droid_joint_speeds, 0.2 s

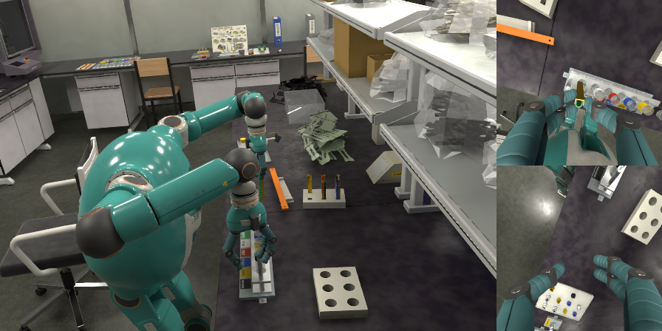R joints 81 104 -50 114 112 -100 3, 360 -398 1100, 0 0 -100, 85 53 0, 42, tips 0 -30 146, 12 29 146, -12 29 147. L joints 91 64 -53 126 -75 101 14, 350 152 1049, 0 0 -100, 34 -94 0, 7, tips 0 14 145, 12 -11 147, -12 -9 146. Torso joints 470. Base. Camera 465 -1198 1702, -10 90 -42, 99 8 -8

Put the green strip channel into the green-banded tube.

[0.00, -0.01, 0.00, 0.00, 0.00, -0.01, 0.01, 0.67, 0.000, 0.000, 0.000, 0.000, 0.000, 0.000, 0.000, 0.000, 0.000, 0.02, -0.24, 0.02, 0.15, -0.02, 0.02, -0.48, 1.00, 0.000, 0.000, 0.000, 0.000, 0.000, 0.000, 0.000, 0.000, 0.000, 0.000, 0.000, 0.000, 0.00]
